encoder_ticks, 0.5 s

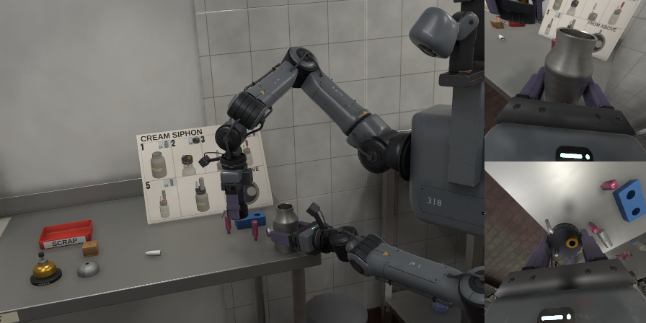R joints -1 131 -2 113 -68 35 -1, 371 -484 980, 0 0 -100, -86 -52 0, 57. L joints 66 -10 -98 92 0 -15 -113, 272 -407 900, -1 -99 -14, -100 1 0, 70. Torso joints 255. Base. Camera 1165 421 1504, -64 -70 -31, -72 69 -8
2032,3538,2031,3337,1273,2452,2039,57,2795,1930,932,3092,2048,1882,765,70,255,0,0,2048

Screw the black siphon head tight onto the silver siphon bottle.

2123,3574,1993,3415,1286,2485,1420,47,2794,1931,931,3092,2049,1881,764,60,255,0,0,2048
